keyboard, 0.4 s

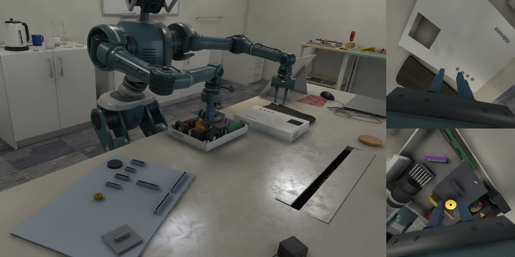R 110 496 1286, 0 100 -1, 34 -1 -94, 32. L 468 461 1493, 0 100 0, -95 0 30, 30. Base. Camera 578, 3 40 92, 100 -7 0

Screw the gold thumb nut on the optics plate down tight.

R> q48
